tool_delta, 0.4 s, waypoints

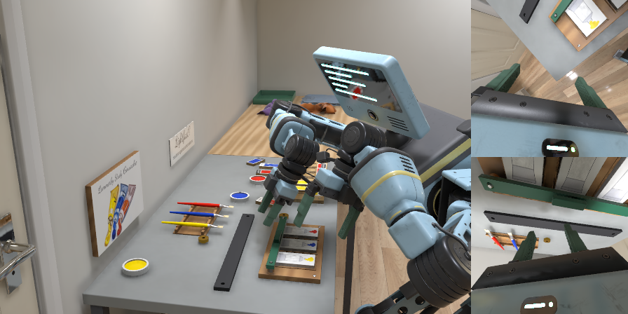R 74 553 1234, -45 89 6, 17 15 -97, 56. L 181 470 980, -40 92 -6, 87 40 30, 110. Base. Camera 644, 0 30 95, 100 1 0

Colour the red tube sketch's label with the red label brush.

R469436515487500424487 L500500500 B500500500
